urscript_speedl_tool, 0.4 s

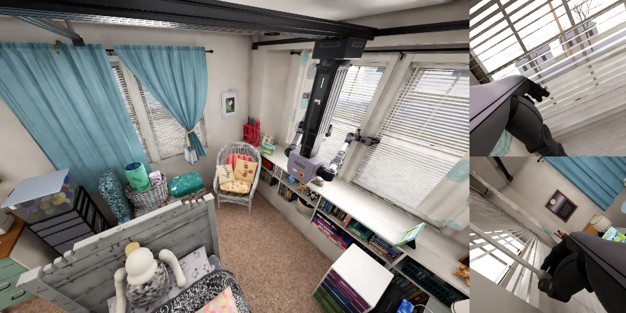R 1396 696 1377, 100 0 -7, -7 1 -100, 12, tips 15 33 124, 22 60 125, 5 60 125, -12 43 56, -28 40 51. L 948 492 1858, 44 89 10, -70 41 -58, 96, tips 15 12 123, 26 -105 124, 5 -106 125, -16 -106 122, -40 -102 103. Base. Camera 1318, 0 54 84, 100 0 0

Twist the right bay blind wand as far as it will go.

speedl(in_tool([0.001, 0.003, 0.000, 0.46, 0.00, -0.01]), a=5) # right
rq_move(215) # right
set_thumb([-0.003, -0.029, 0.006]) # right
set_index([0.000, 0.019, 0.005]) # right
set_middle([0.000, 0.016, 0.005]) # right
set_ring([0.000, -0.005, 0.000]) # right
set_little([0.000, 0.000, 0.000]) # right
speedl(in_tool([0.000, 0.000, 0.000, 0.00, 0.00, 0.00]), a=5) # left
rq_move(0) # left
set_thumb([0.000, 0.000, 0.000]) # left
set_index([0.000, 0.000, 0.000]) # left
set_middle([0.000, 0.000, 0.000]) # left
set_ring([0.000, 0.000, 0.000]) # left
set_little([0.000, 0.000, 0.000]) # left
set_base([0.000, 0.000, 0.000])
